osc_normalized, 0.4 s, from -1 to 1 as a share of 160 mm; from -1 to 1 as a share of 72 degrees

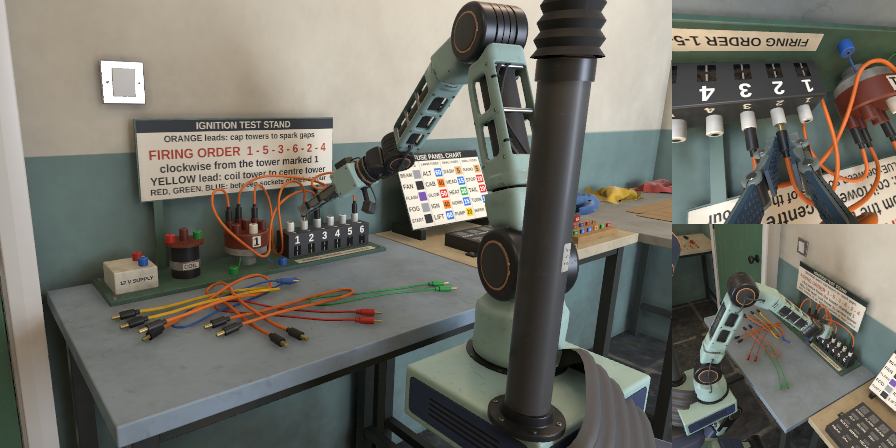R 660 -32 128, 79 30 -54, -35 94 0, 13. Base. Camera -398 655 387, 79 -57 -23, -58 -81 2

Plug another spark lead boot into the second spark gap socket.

[-0.015, 0.003, -0.020, -0.001, 0.002, 0.001, 1.00, 0.000, 0.000, 0.000]
